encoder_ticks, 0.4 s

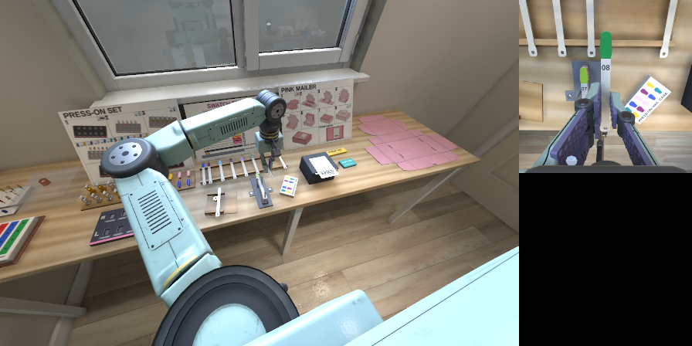R joints -26 97 84 105 83 94 105, 664 -225 108, 1 -1 -100, -9 -100 0, 10. Torso joints 581. Base. Camera 230 -28 589, 63 -24 -74, -35 -94 0
1757,3147,3004,3239,2989,3113,3245,10,581,0,0,2048

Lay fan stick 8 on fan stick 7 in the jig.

1667,3134,3005,3371,2986,3104,3205,6,581,0,0,2048
